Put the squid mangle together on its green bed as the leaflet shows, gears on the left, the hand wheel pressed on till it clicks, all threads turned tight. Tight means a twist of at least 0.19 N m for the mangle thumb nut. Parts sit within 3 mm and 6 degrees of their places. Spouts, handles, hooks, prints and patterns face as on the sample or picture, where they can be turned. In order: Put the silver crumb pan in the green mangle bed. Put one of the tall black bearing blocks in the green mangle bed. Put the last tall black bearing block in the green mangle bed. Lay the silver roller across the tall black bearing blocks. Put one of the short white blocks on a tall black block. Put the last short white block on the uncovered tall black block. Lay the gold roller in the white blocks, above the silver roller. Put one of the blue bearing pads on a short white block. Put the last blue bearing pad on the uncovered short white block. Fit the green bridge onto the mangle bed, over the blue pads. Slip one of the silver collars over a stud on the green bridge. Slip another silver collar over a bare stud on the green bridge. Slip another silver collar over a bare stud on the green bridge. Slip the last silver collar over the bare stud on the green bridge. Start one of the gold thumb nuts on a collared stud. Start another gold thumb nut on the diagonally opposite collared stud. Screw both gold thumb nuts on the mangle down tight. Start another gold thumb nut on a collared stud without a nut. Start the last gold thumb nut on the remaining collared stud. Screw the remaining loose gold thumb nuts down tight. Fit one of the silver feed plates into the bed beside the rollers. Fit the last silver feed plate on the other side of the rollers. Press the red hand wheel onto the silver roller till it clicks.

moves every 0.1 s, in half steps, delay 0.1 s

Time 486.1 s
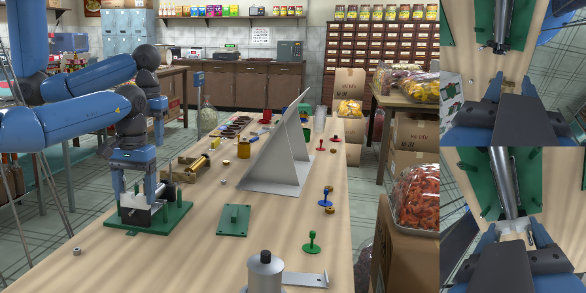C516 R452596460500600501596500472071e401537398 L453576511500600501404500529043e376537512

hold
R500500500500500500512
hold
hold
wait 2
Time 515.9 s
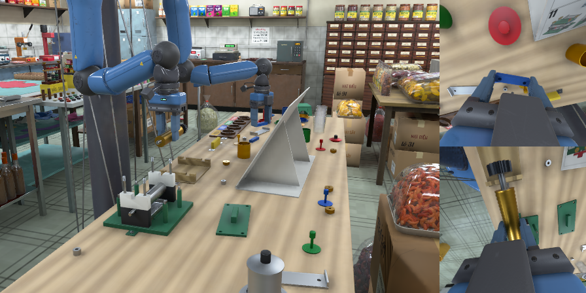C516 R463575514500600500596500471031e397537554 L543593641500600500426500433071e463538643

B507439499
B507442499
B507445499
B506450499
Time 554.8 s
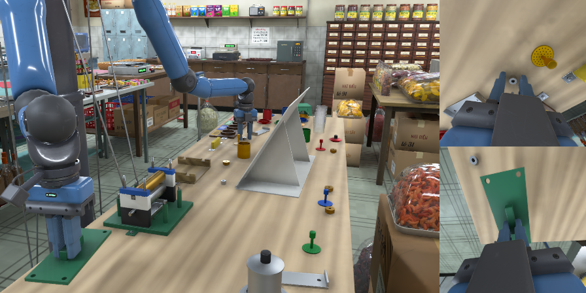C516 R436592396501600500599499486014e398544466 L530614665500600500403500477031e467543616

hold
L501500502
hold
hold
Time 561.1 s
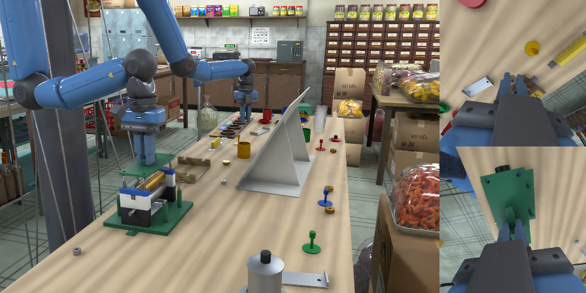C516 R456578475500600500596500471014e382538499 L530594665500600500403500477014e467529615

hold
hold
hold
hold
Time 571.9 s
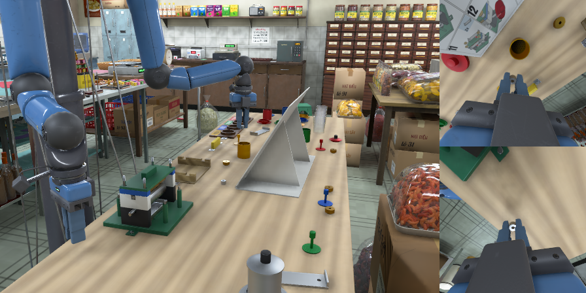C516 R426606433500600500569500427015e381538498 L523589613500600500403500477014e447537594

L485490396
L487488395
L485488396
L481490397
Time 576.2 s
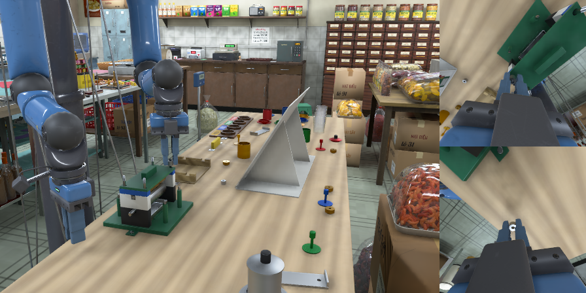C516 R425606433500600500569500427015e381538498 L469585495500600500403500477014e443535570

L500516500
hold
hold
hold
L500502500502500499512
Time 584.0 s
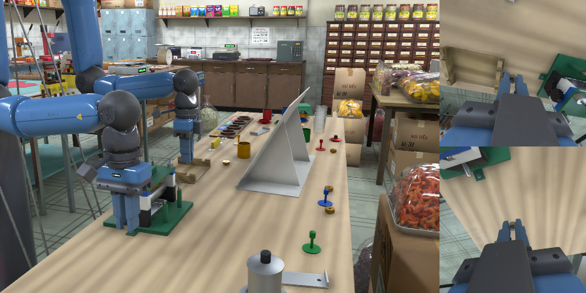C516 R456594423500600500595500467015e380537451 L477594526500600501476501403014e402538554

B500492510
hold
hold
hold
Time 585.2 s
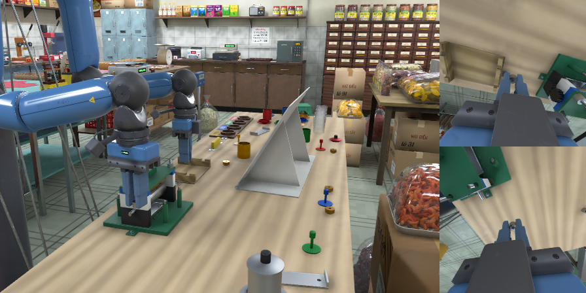C516 R458587434501600499589499455015e379537446 L476594527500600500479500402014e400538550

R498458575502532502500
R499468571502528502500
R500478561502524500500
R500486550502520500500
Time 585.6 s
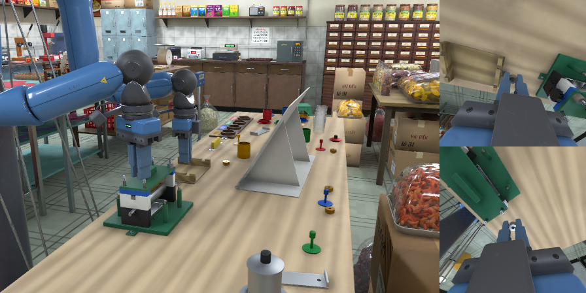C516 R458577452500600499575499434015e380537443 L476594527500600501479500402014e400538550

R499492536502512500500
R499496520500506500500
R499498508500504500500
hold
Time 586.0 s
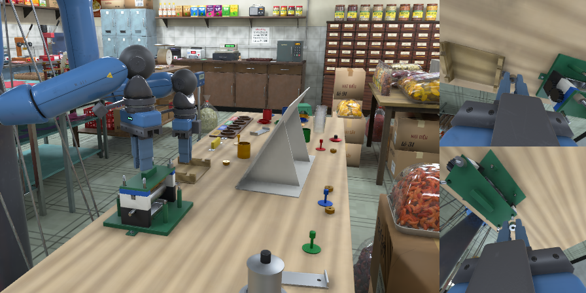C516 R458576459501600499569499428015e382537442 L476594527500600500479500402014e400538550

hold
hold
hold
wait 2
R500510500
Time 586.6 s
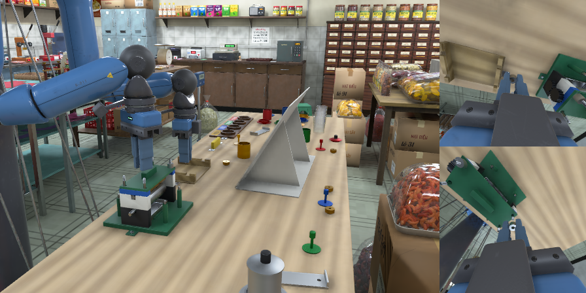C516 R458576459501600500569499427015e382537442 L476594527500600500479500402014e400538550

R500522500
R500526500500500502500
R500526500
R500522500
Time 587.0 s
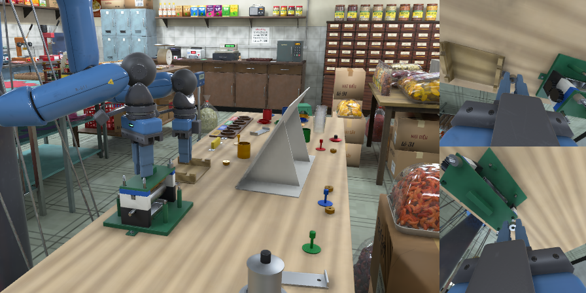C516 R458580459500600500569500427015e382537442 L476594527500600500479500402014e400538550

R500520500
R500516500
R500512500
R500506500
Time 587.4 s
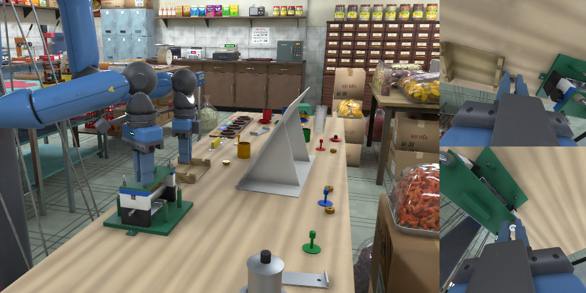C516 R458584459500600500569500427015e381537442 L476594527500600500479500402014e400538550

R500502500
hold
hold
R500508500
R500514500
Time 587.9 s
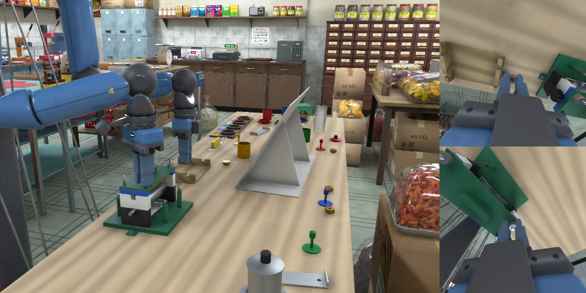C516 R458585459500600500569500427015e381537441 L476594527500600500479500402014e400538550

R500510500
R498504500
hold
hold
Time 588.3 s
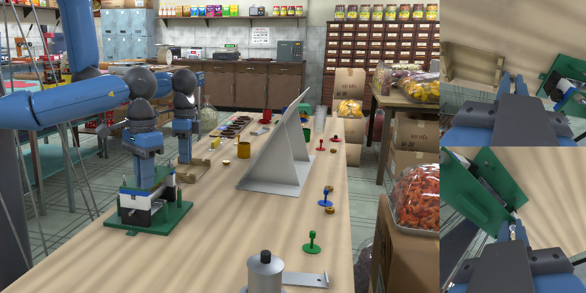C516 R458587459500600500569500427015e381537441 L476594527500600500479500402014e400538550

R500502500500500500512
R500500500
hold
hold
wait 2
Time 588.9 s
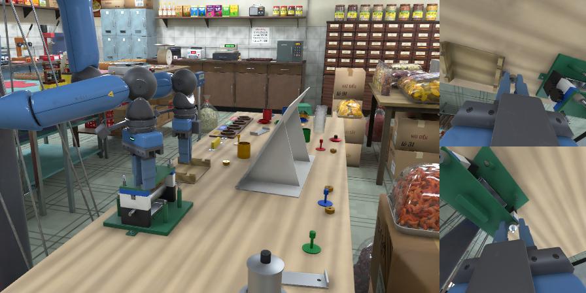C516 R458587459500600500569500427027e380537441 L476594527500600500479500402014e400538550

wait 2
R500480500500500500505 L493490489
R503460496 L483478476
R522454471500504500500 L471464459
R541462444500508500500 L461452445
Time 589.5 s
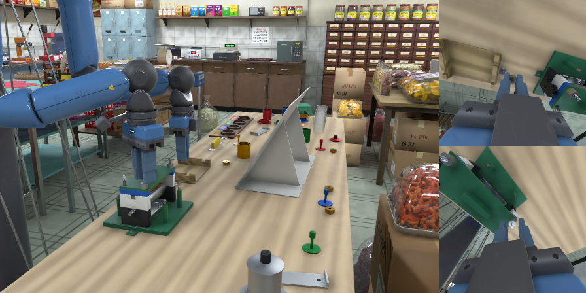C516 R458583458500600500569500427027e381537442 L474591524500600501479501402014e399538551

R555488426500510500500 L458446437
R560514420500512500500 L455448435
R564528419500514500500 L458458437
R562532419498512500500 L460468441
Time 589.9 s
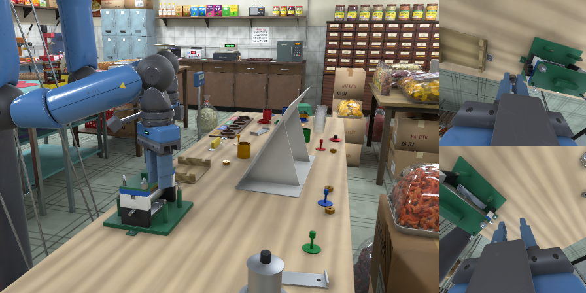C516 R471580442500600501562501422032e391538444 L464579510501600501479501402014e397538551

R562534419498512500500 L465478450
R562534419500512500500 L473486461
R562532419500512498500 L482492472
R562532419498512498500 L488498483
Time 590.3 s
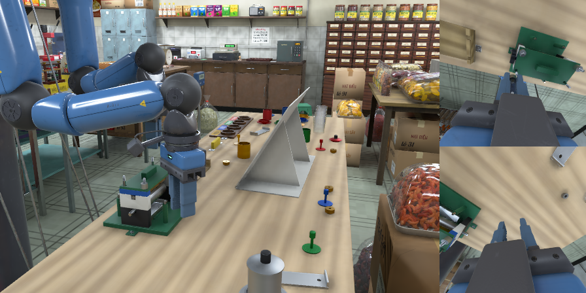C516 R484588424499600501555501416032e405537441 L457575500500600501479501402014e398538550

R562534419498512500500 L495500493
R562534419498512500500 L498500498
R561530424498512498500
R555528430498512498500
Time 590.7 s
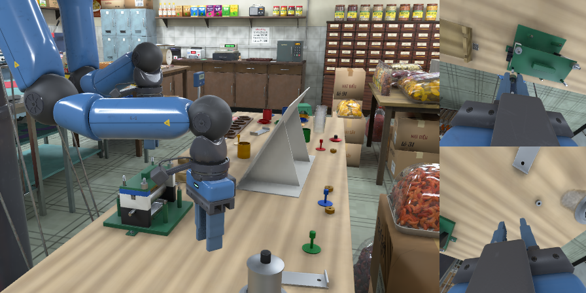C516 R498595406499600501547501412032e421532434 L456575498500600500479500402014e399538549

R545524442500510498500
R534518453500508498500
R522512471
R514506482498502500500
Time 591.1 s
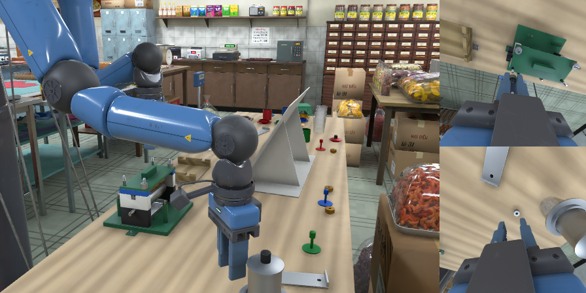C516 R507600394500600501540501409032e434525426 L456575498500600500479500402014e398538549

R507502493
hold
hold
hold
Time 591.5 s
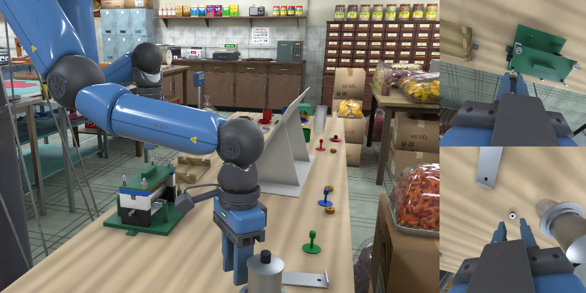C516 R508600393500600500540500408032e437523424 L456575498500600500479500402014e398538549

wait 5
L500500502
hold
hold
hold
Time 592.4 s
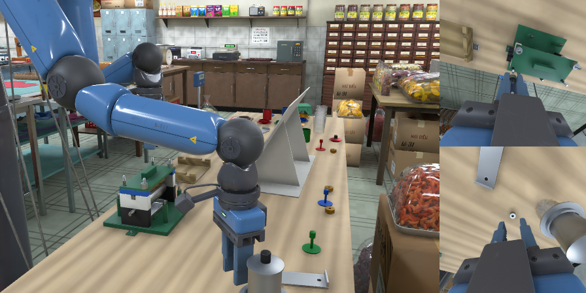C516 R508600393500600500540500408032e437523424 L456575499500600500479500402014e398538549

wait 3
R500514500 L498510500
R500530500 L498522500
R500546500 L498528498
R500554500 L500526498
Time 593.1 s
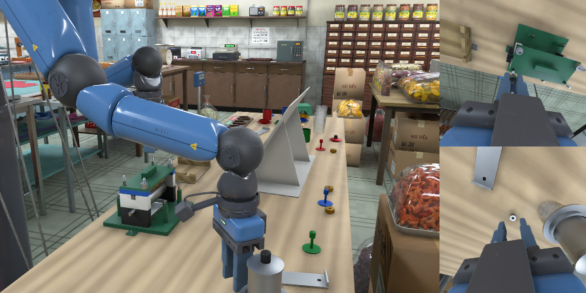C516 R508605393500600500540500408032e438522424 L456578499500600501479500402014e398538550

R498548500 L500522500
R500532500 L500520500
R500514500 L500518500
R500502500 L498514500
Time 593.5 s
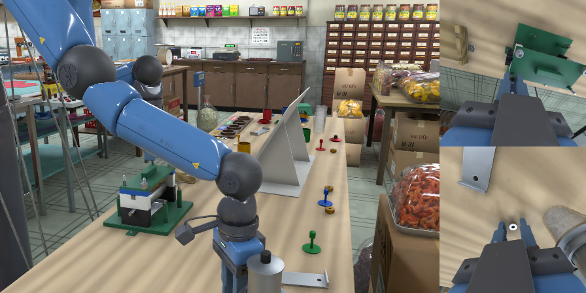C516 R508614393499600500540500408032e443519421 L456583498500600500479500402014e397538551

hold
hold
hold
R500500500500502500468 L500508500
L500514500
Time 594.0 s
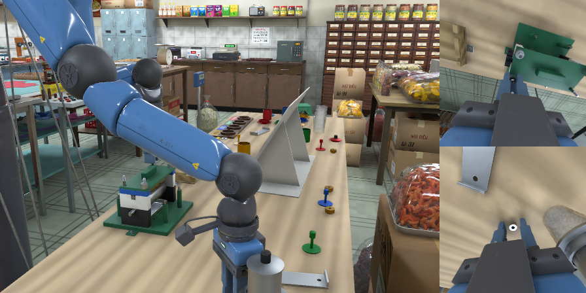C516 R508614393500600500540500408032e443518421 L456585498500600500479500402014e397538551

L498510500
L498504500
hold
hold
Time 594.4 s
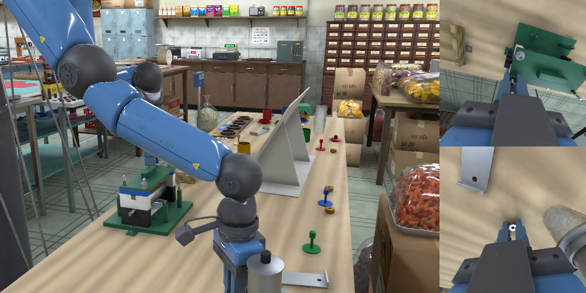C516 R508614393500600500539500408015e443518421 L456587498500600500479500402014e397538551

hold
hold
L500500500500500500512
hold
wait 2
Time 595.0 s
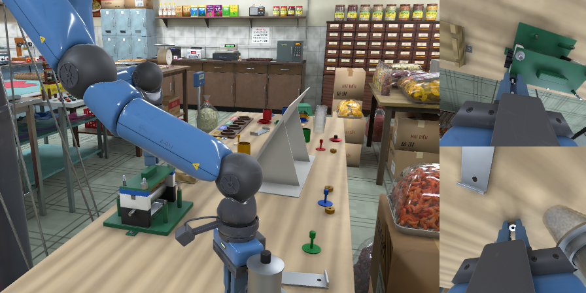C516 R508614393500600500539500408015e443518421 L456587498500600501479501402021e397538551

L500498500
hold
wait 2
R500480500 L498480500498500500514
R496460502 L503462506
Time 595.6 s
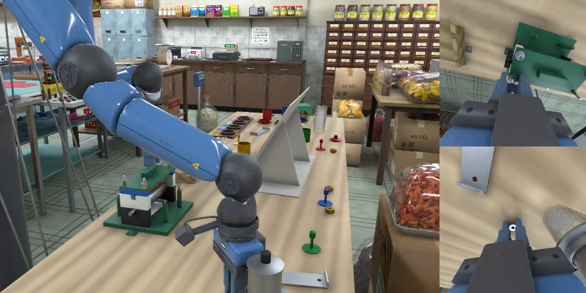C516 R508614393500600500539500408015e443518421 L456587498500600500479500402026e397538551

R480452519 L518458528
R465450539 L533464552500502500500
R451450555 L544480573
R440452568 L551500584502502500500
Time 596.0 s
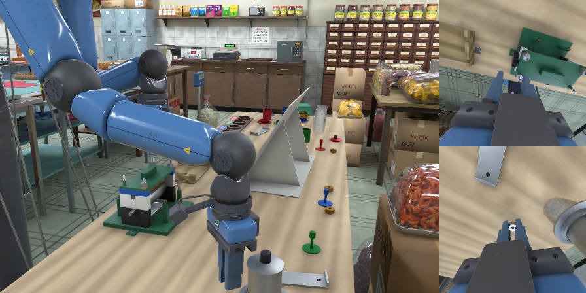C516 R504605397500600500539500408015e433526427 L459579504500600499478499402040e397538551

R433456575 L556516590502502500500
R431460577 L556526590
R429462578 L556530588502502498500
R429464576 L558530587502504498500
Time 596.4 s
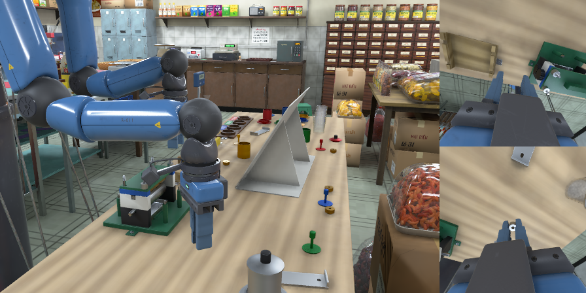C516 R491595412500600499539499408015e415535437 L471581523499600499477499403040e398538551

R431464575 L558530587
R431464577 L556530588502502500500
R429464578 L558530587502502500500
R429462578 L558530587500502500500
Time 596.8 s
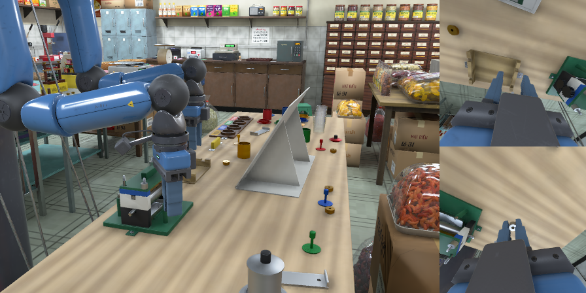C516 R476586429500600499539499408015e398538443 L483588542500600500475500403040e404537551

R431464577 L556528588500504498500
R431466577 L556528588
R431474575 L555528586502502500500
R433484573 L553526580502502500500
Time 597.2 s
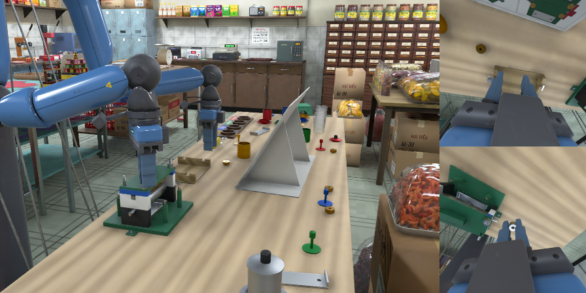C516 R461578445500600499539499408015e383537444 L495594561500600499473499404040e416536554

R442490564 L545522569
R452494553 L537518554
R466498537 L527512537502502500500
R479498523 L515508524
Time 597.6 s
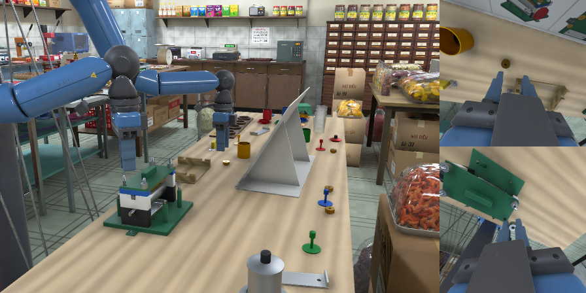C516 R448576459500600499539499408015e373536439 L505599576499600499472499404040e428532559

R489498511502500500500 L508504513
R497500504
hold
hold
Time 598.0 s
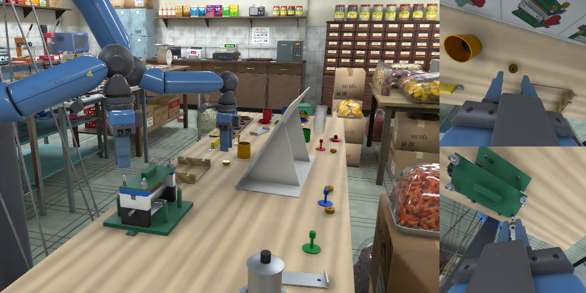C516 R445575462500600500539500408015e372535437 L507600580499600500471500404040e431530560

hold
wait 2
R500510500 L500514498500496498500
R498522500 L500530498500494498500
R498526500 L500546500500494500500
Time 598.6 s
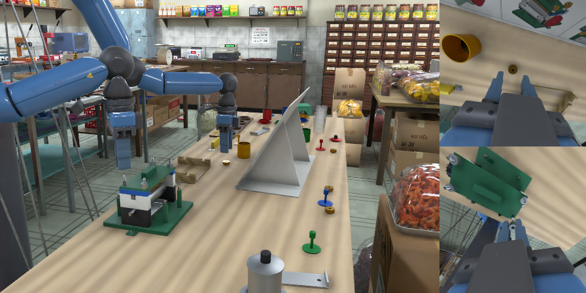C516 R445577462500600500539500408015e372535437 L507603579500600500473500404040e431531560

R500524500 L500552500500492500500
R500524500 L500546500
R500520500 L500532500
R498516500 L500516500
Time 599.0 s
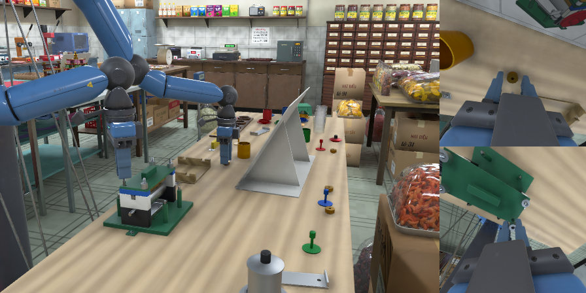C516 R445583462500600500539500408015e371535437 L507613579500600500477500403040e433529561

R498512500
R500508500
hold
hold
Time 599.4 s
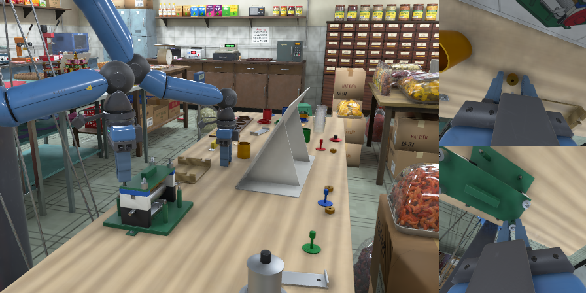C516 R445584462500600500539500408015e370535436 L507614579500600500477500403040e434529561

hold
hold
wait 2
L502500500
hold
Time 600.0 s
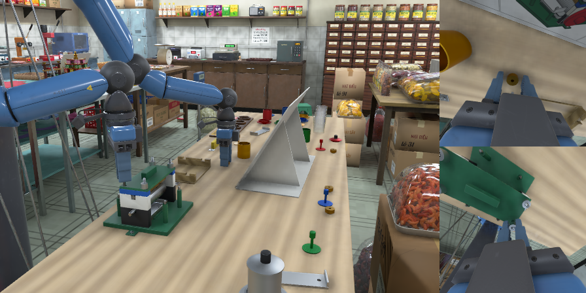C516 R445584462500600500539500408015e370535437 L507614579500600500477500403040e434529561

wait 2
R500502498 L502500500500500500460
R500498498
R500496500
R500498500
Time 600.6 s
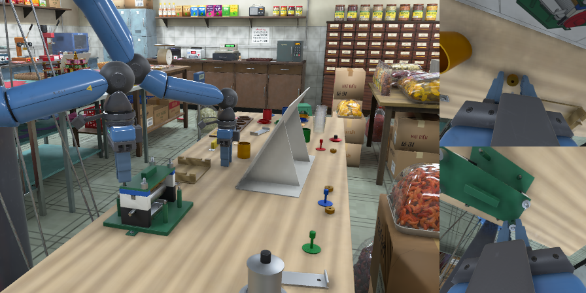C516 R445584462500600500539500408015e370535437 L508614579500600500477500403038e434529561

R500502500
R498506500
R500506500
hold
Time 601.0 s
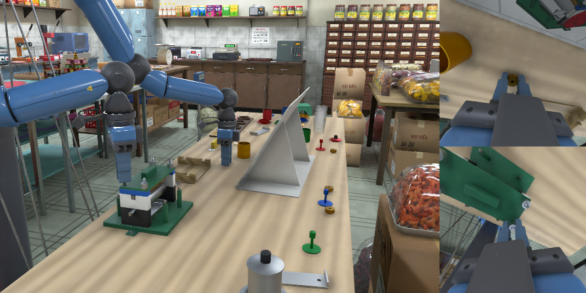C516 R445585462500600500539500408015e370535437 L508614579500600500477500403023e434529561

R500500500
hold
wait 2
L498498500
hold
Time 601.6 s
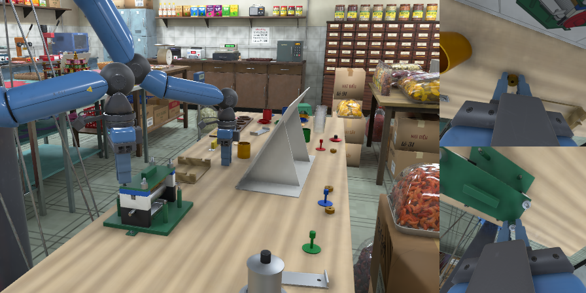C516 R445585462500600500539500408015e370535437 L508614579500600500477500403023e434529561

hold
hold
R500508500
R500514500
R500510500
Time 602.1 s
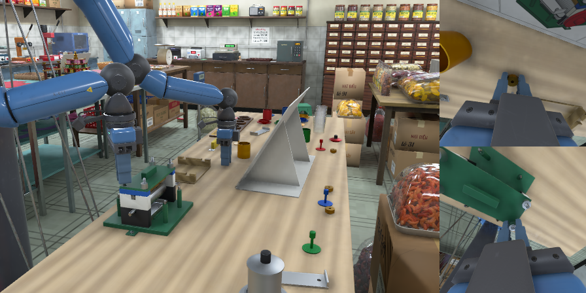C516 R445586462500600500539500408015e370535437 L507614579500600500477500403023e434529561

hold
hold
R500500500500500500512
hold
hold
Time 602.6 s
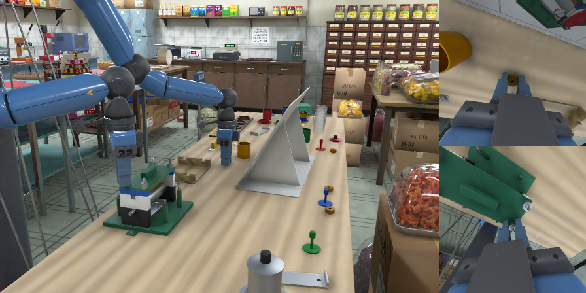C516 R445587462500600500539500408015e370535436 L507614579500600500477500403023e434529561

R500498500
hold
hold
hold
R498480500 L498486500
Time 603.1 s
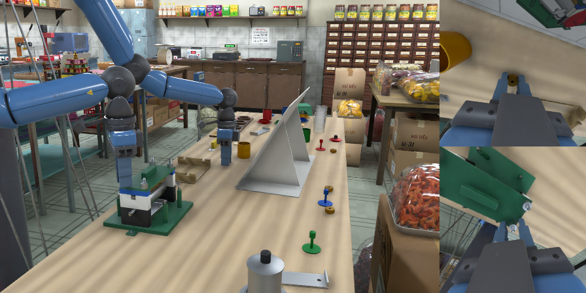C516 R445587462500600500539500408027e370535436 L507614579500600500477500403023e434529561

R498460500 L498468500
R500450500 L498448498
R500454498 L500432498
R500472498 L500422500
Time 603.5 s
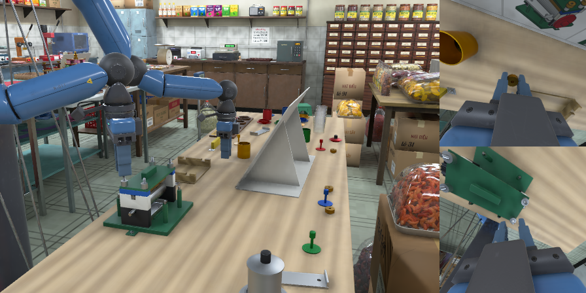C516 R445578462500600500539500408027e371535437 L507605579501600500477500403023e431530560

L500414500
L500412500
L498418500
L498438500
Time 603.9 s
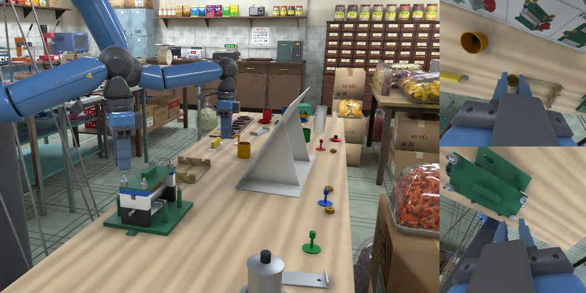C516 R445576462500600500539500408027e371535437 L507589579501600500477500403023e429531560

L500460500
L500480500
hold
hold
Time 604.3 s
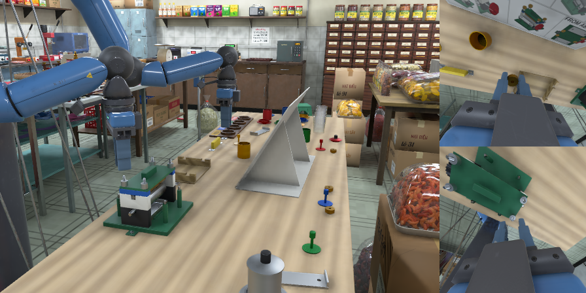C516 R445576462500600500539500408027e371535437 L507579579500600500477500403023e430531560

hold
R498500500 B500500501
B502501507
B506503520
B511505535
B514506547
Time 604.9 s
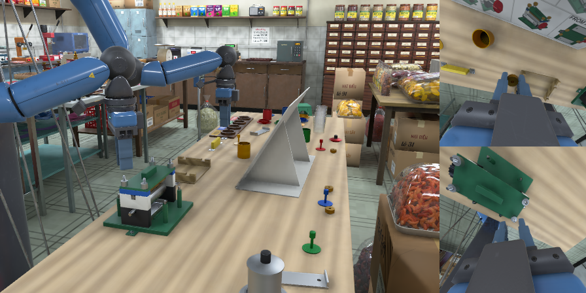C516 R447576464500600500542500409027e374535437 L506579583500600500480500402023e429531562

B517508557
B519509565
B521510570
B521510572
